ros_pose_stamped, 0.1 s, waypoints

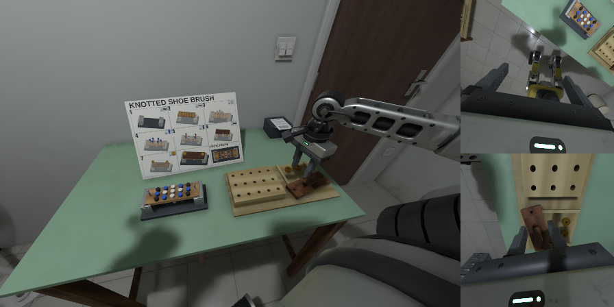R 300 -424 119, 1 1 -100, 99 -12 1, 42. L 304 156 407, 0 0 -100, 0 -100 0, 110. Base. Head -31 39. Camera 113 -44 470, 67 -40 -63, -52 -86 0
right_pose: {position: {x: 0.2999, y: -0.4244, z: 0.1193}, orientation: {x: 0.748, y: 0.664, z: 0.006, w: 0.001}}
right_gripper: {position: 0.0416}
left_pose: {position: {x: 0.3036, y: 0.1563, z: 0.4070}, orientation: {x: -1.000, y: -0.001, z: 0.000, w: 0.000}}
left_gripper: {position: 0.1100}
base: {forward: 0.0000, left: 0.0000, turn_left: 0.000}
head: {pan: -0.541, tilt: 0.681}

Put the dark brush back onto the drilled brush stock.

right_pose: {position: {x: 0.2836, y: -0.4655, z: 0.0926}, orientation: {x: 0.741, y: 0.672, z: 0.002, w: 0.002}}
left_pose: {position: {x: 0.3034, y: 0.1562, z: 0.4064}, orientation: {x: -1.000, y: -0.001, z: -0.001, w: 0.001}}
base: {forward: -0.0003, left: 0.0001, turn_left: 0.000}
head: {pan: -0.535, tilt: 0.677}
